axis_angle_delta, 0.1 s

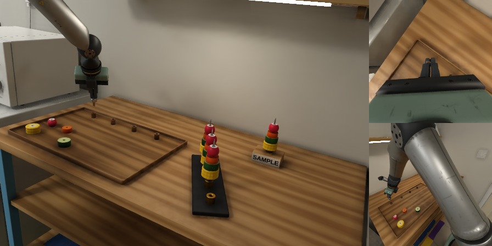R 654 41 102, 39 32 -86, 63 -77 0, 3. Base. Camera -179 -795 454, 82 44 -36, 49 -86 8

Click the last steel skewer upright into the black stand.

position: -1.3 -3.0 2.5; rotation: 0.00 0.00 -1.00 1.0; gripper: 0.0
base: 0.0 0.0 0.0
